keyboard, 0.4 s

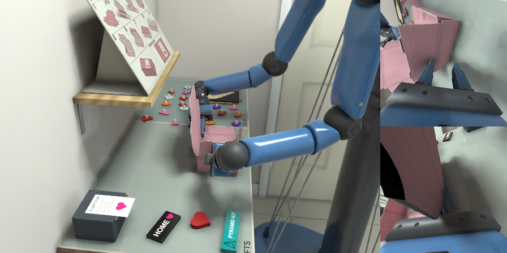R 44 656 1190, -4 46 -88, -99 12 11, 6. L 76 627 937, -18 62 76, -6 76 -64, 43. Base. Camera 704, 0 47 88, 100 -1 0

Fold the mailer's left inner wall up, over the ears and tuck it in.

R> d3 s1 i1 j3 x6 L> d11 r6 w35 k13 e1 j1 z4
